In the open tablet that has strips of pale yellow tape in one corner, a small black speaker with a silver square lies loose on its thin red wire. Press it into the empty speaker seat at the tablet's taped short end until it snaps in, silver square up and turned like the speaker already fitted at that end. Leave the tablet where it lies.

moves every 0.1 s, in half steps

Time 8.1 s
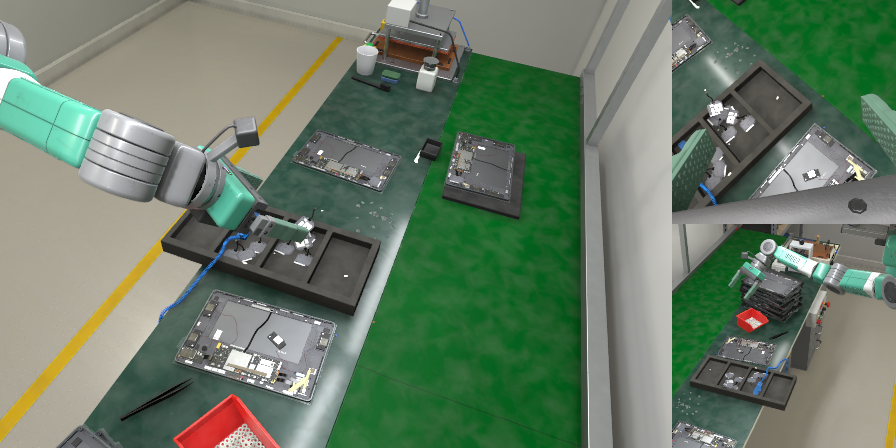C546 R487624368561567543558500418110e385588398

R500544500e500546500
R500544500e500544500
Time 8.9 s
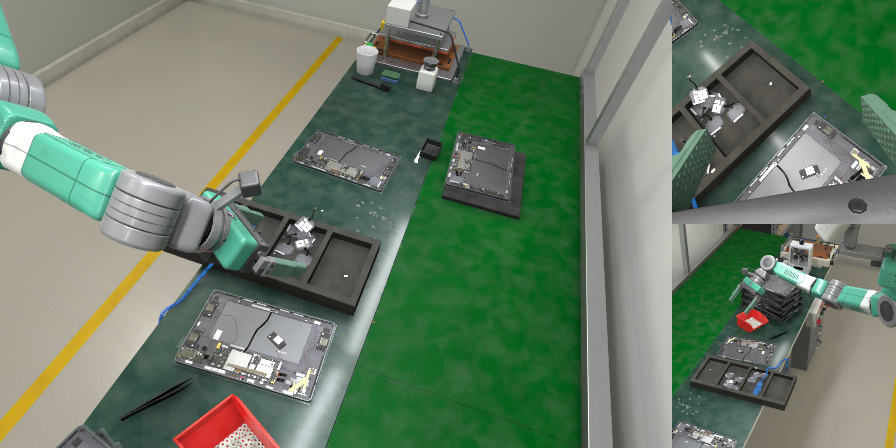C546 R487643368561567543558500418110e385607398

R500544500e500544500
R500546500e500544500
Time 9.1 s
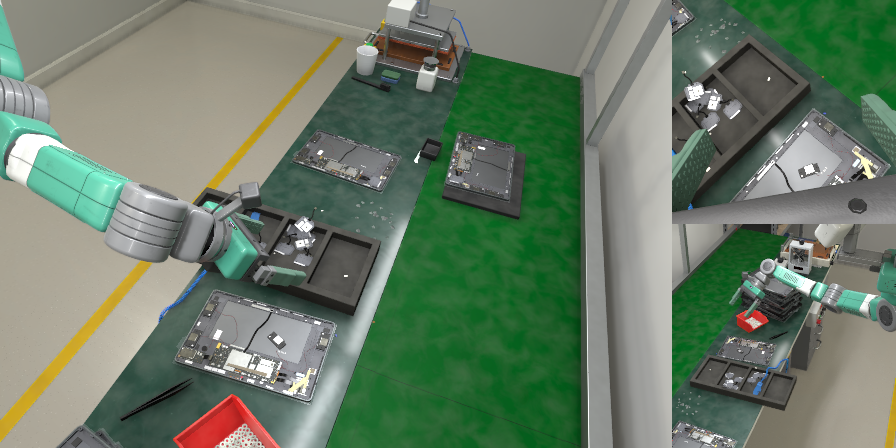C546 R487647368561567543558500418110e385611398

R500544500e500544500
R500540500e500542500
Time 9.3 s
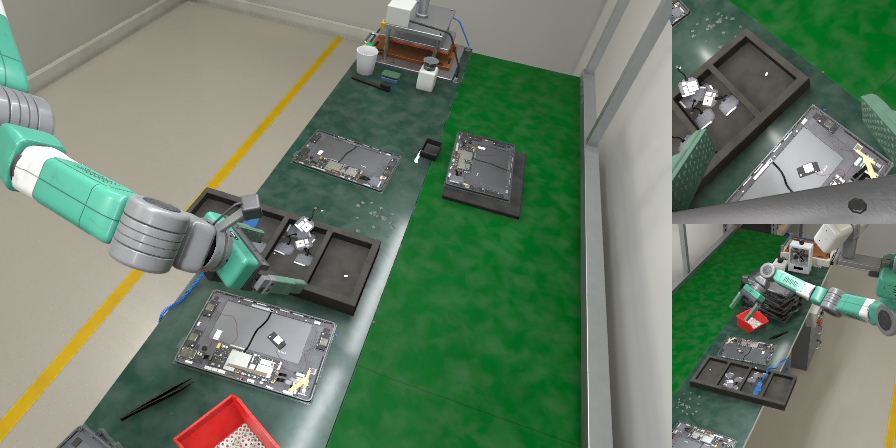C546 R487652368561567543558500418110e385616398

R500542500e500542500
R500542500e500542500
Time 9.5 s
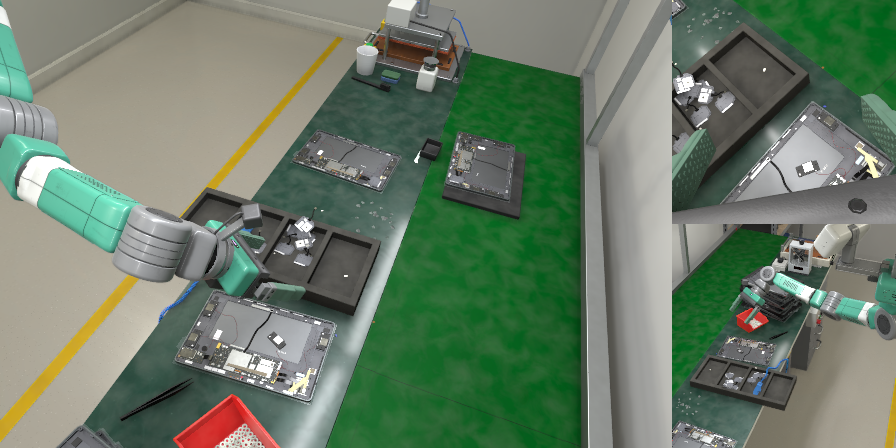C546 R487656368561567543558500419110e385620398

R500540500e500542500
R500540500e500542500
